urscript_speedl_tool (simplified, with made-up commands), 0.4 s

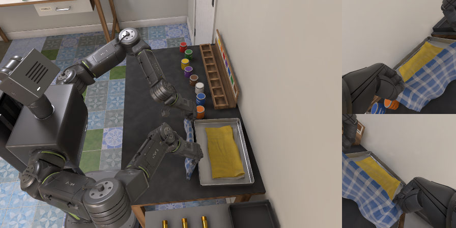R 39 855 455, 6 100 0, 100 -6 2, 0, tips 10 45 99, 18 38 104, 3 49 106, -10 38 102, -23 40 92. L 35 855 639, 6 100 0, -100 6 -3, 0, tips 15 -40 101, 19 -49 105, 7 -45 105, -11 -41 102, -23 -42 92. Base. Camera 998, -4 79 62, 100 5 0

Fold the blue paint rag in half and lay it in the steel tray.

right: speedl(in_tool([0.000, 0.088, 0.039, 0.02, -0.01, 0.00]), a=5)
right: rq_move(255)
right: set_thumb([0.000, 0.000, 0.000])
right: set_index([0.000, 0.000, 0.000])
right: set_middle([0.000, 0.000, 0.000])
right: set_ring([0.000, 0.000, 0.000])
right: set_little([0.000, 0.000, 0.000])
left: speedl(in_tool([0.000, -0.087, 0.036, 0.00, 0.00, 0.00]), a=5)
left: rq_move(255)
left: set_thumb([0.000, 0.000, 0.000])
left: set_index([0.000, 0.000, 0.000])
left: set_middle([0.000, 0.000, 0.000])
left: set_ring([0.000, 0.000, 0.000])
left: set_little([0.000, 0.000, 0.000])
set_base([0.000, 0.000, 0.000])
